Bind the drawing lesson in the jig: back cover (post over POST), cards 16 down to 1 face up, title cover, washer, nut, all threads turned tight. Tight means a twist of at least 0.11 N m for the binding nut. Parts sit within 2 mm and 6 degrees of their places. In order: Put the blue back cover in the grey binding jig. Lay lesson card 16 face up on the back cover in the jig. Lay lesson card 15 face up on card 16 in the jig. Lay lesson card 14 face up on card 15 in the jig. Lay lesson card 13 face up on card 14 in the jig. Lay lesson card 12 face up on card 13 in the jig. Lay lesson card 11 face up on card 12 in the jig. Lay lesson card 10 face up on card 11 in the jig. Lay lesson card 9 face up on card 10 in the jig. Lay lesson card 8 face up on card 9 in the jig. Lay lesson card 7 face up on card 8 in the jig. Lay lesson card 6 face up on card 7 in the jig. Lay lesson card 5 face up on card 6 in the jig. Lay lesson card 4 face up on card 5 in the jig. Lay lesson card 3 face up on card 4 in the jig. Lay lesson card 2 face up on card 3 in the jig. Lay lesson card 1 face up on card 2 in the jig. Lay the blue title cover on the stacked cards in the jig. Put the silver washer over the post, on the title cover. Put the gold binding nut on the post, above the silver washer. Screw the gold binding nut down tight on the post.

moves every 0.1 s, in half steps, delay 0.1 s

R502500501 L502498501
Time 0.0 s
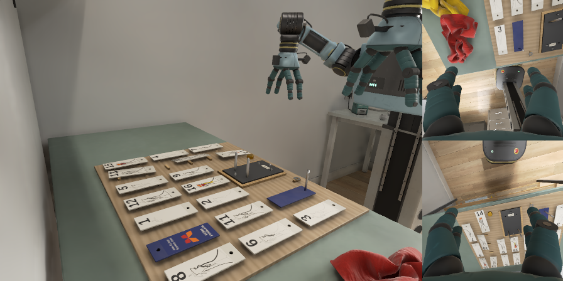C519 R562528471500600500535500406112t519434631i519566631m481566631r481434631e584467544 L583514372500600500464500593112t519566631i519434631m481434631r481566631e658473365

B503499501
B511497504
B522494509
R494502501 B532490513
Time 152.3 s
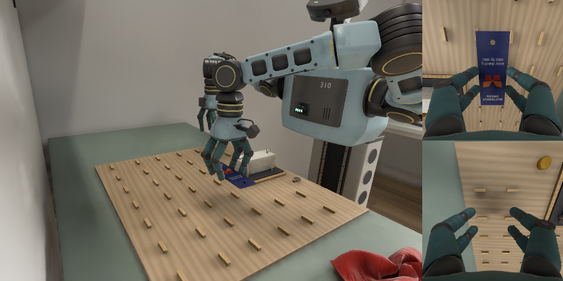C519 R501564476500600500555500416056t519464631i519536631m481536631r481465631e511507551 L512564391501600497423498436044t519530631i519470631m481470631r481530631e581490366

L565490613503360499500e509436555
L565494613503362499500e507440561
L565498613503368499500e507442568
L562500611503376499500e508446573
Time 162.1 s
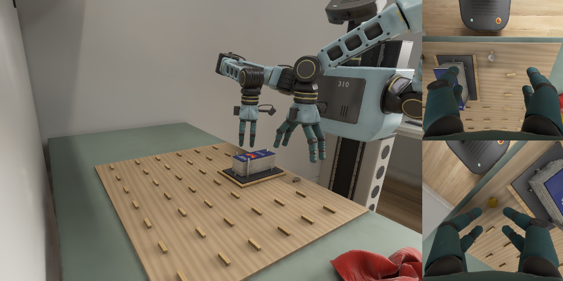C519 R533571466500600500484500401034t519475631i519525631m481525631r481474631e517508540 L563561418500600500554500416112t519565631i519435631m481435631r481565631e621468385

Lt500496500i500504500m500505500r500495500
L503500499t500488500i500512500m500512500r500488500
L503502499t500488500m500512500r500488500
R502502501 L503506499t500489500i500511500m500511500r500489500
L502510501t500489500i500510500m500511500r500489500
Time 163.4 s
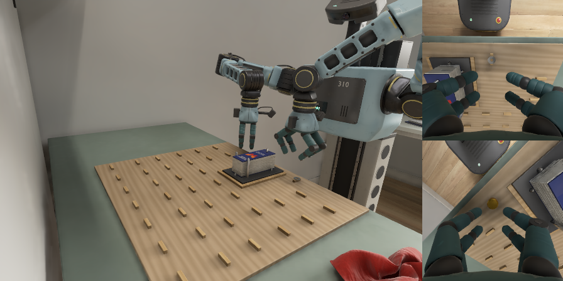C519 R533573466500600500484500401034t519475631i519525631m481525631r481474631e517508540 L563567418500600500554500416037t519525611i519472613m481473612r481527612e617469386

R502510501 L502540501t500496500i500505498m500503499r500497499
R502508501 L502538501i500505499m500504500r500496500
R502508501 L502534501t500498500i500502499m500502499r500498499
R502506501 L504530501t500499500i500502500m500502500r500498500
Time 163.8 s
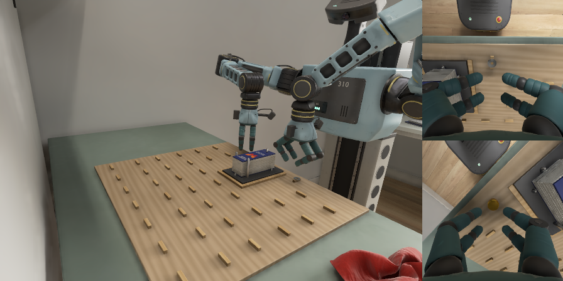C519 R533575466500600500484500401034t519475631i519525631m481525631r481474631e517509540 L563573418500600500554500416025t519520609i519479609m481479609r481521609e614471387

R503504499 L503524499t500498499i500503499m500503499r500497499
R503504499 L503520499t500499500i500501500m500501500r500499500
L502516501
R502502501 L502514501
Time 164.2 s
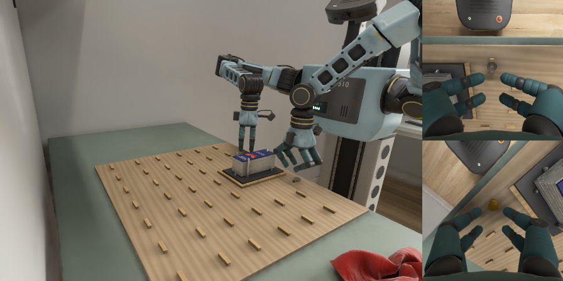C519 R533576466500600500484500401034t519475631i519525631m481525631r481474631e516509540 L563578418500600500554500416020t519518609i519482609m481482609r481518609e611472387

R502502501 L502510501
hold
L503504499
hold
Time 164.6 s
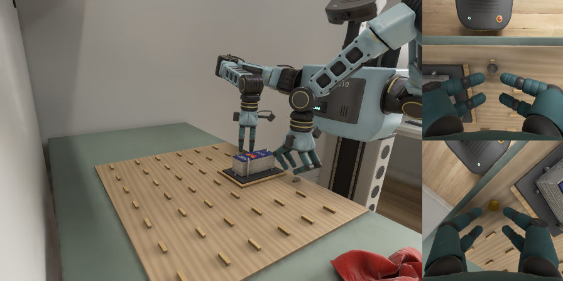C519 R533576466500600500484500401034t519475631i519525631m481525631r481474631e516510540 L563580418500600500554500416021t519518609i519481609m481482609r481518609e610472388

R503500499
hold
hold
R503504499 L503504499
R503510499 L500510500
